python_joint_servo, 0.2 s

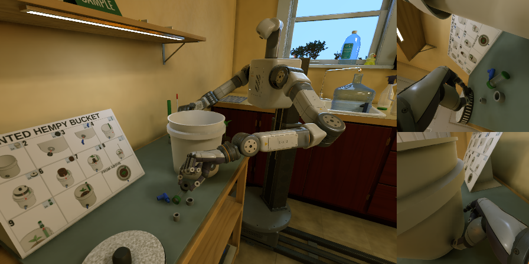R joints 58 -3 -69 59 67 -38 39, 587 244 74, -29 63 -73, 91 42 0, 54, tips 15 0 124, 15 94 126, 6 44 74, -10 40 66, -22 39 59. L joints 7 62 -6 83 50 -18 -20, 621 589 106, 55 40 -73, -83 34 -44, 13, tips 15 -28 124, 15 -67 125, 6 -44 63, -10 -42 56, -22 -42 51. Torso joints 706. Base. Camera 682 1088 456, -18 -92 -34, -98 19 1
right.servo_j([1.016, -0.052, -1.210, 1.034, 1.162, -0.655, 0.689])
right.gripper.move(0.054)
right.move_thumb(0.015, 0.000, 0.124)
right.move_index(0.015, 0.094, 0.126)
right.move_middle(0.006, 0.044, 0.074)
right.move_ring(-0.010, 0.040, 0.066)
right.move_little(-0.022, 0.039, 0.059)
left.servo_j([0.122, 1.081, -0.104, 1.455, 0.872, -0.309, -0.355])
left.gripper.move(0.013)
left.move_thumb(0.015, -0.028, 0.124)
left.move_index(0.015, -0.067, 0.125)
left.move_middle(0.006, -0.044, 0.063)
left.move_ring(-0.010, -0.042, 0.056)
left.move_little(-0.022, -0.042, 0.051)
torso.move(0.706)
base.move(0.000, 0.000, 0.000)

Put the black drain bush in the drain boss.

right.servo_j([1.016, -0.052, -1.210, 1.035, 1.160, -0.656, 0.691])
right.move_thumb(0.015, -0.001, 0.124)
right.move_index(0.015, 0.095, 0.126)
right.move_middle(0.006, 0.044, 0.075)
right.move_ring(-0.010, 0.040, 0.067)
right.move_little(-0.021, 0.038, 0.059)
left.servo_j([-0.107, 1.032, 0.126, 1.592, 0.843, -0.338, -0.196])
left.gripper.move(0.000)
left.move_thumb(0.016, -0.043, 0.120)
left.move_index(0.017, -0.051, 0.121)
left.move_ring(-0.010, -0.042, 0.057)
left.move_little(-0.021, -0.041, 0.052)
